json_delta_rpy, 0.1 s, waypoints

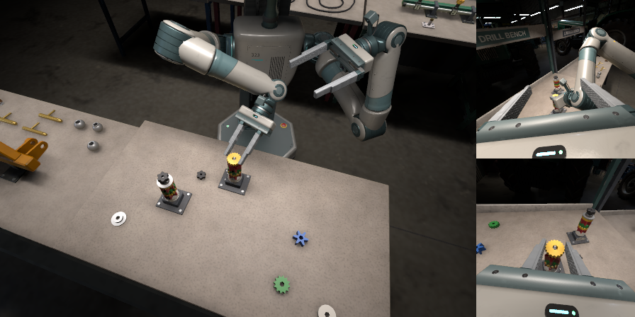R 631 -153 177, 66 -52 -54, -62 -79 0, 50. L 527 51 420, 34 -90 -26, -93 -36 1, 128. Base. Camera 1107 -151 872, -56 1 -83, 2 100 0

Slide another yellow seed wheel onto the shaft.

{"right": {"position": {"x": 0.0, "y": 0.0, "z": -14.0}, "rotation": {"roll": -0.3, "pitch": 0.3, "yaw": -0.7}, "grip": 0.35}, "left": {"position": {"x": -0.6, "y": -0.2, "z": 0.3}, "rotation": {"roll": 0.0, "pitch": -0.1, "yaw": 0.0}}, "base": {"forward": -0.8, "left": -0.2, "turn_left": 0.0}}
